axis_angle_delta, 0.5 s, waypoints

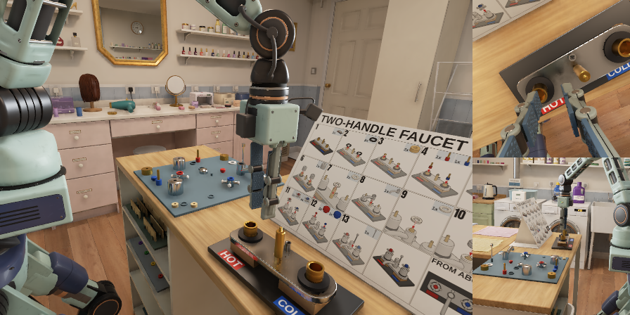R 391 -350 131, 0 -1 -100, -17 -99 1, 31. Base. Camera 90 -685 362, 55 77 -31, 82 -57 3

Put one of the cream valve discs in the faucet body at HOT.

position: -1.2 18.5 -5.6; rotation: 0.02 -0.01 -1.00 22.8
base: 0.0 0.0 0.0
